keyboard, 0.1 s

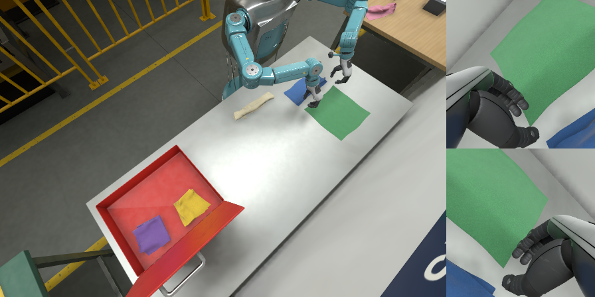R 424 966 680, -16 97 19, 62 25 -74, 28, tips 15 26 124, 21 68 126, 4 69 125. L 596 965 824, -17 97 19, -62 -25 74, 29, tips 15 -25 124, 21 -68 125, 5 -68 125. Base. Camera 1039, -4 92 39, 100 4 0

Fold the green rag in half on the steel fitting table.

-
